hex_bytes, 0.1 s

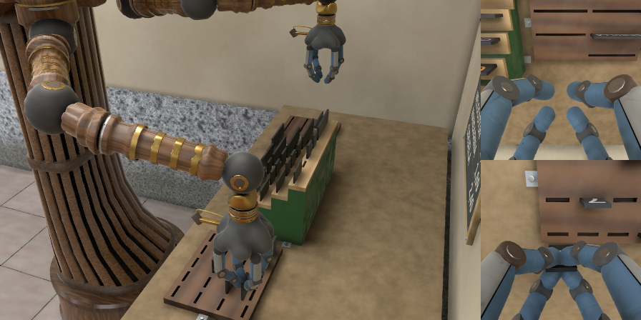R -1 771 778, 0 100 0, 92 0 40, 7, tips 0 -13 177, 12 -2 176, -1 13 177, -13 2 177. L 277 589 1553, 3 100 -2, -40 3 92, 28, tips 0 24 179, 24 0 179, 0 -24 179, -24 0 179. Base. Camera 880, -1 51 86, 100 1 0

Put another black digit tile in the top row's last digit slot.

89C86D72E800800800FFF800800800800800800800800800800800800800800800800800800DB3800800800800800800800800800800800800800800800
